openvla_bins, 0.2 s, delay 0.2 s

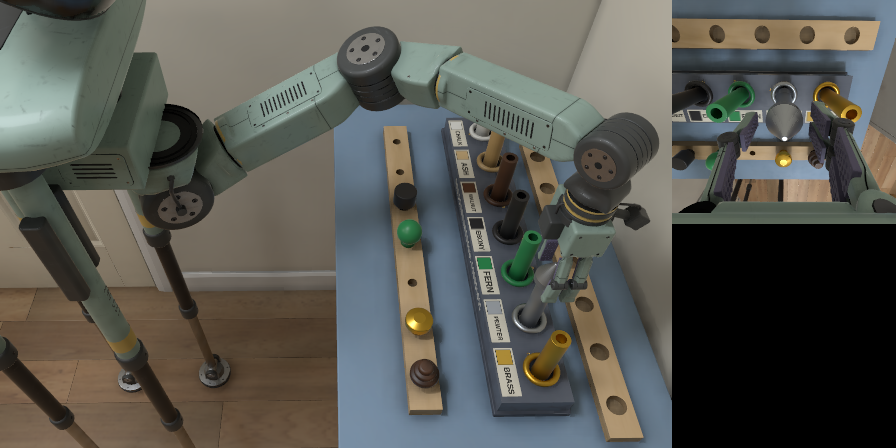R 318 70 859, 0 62 78, 2 78 -62, 61. Base. Camera 901, 0 -62 -78

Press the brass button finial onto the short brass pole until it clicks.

114 121 119 128 128 128 131 128 128 128
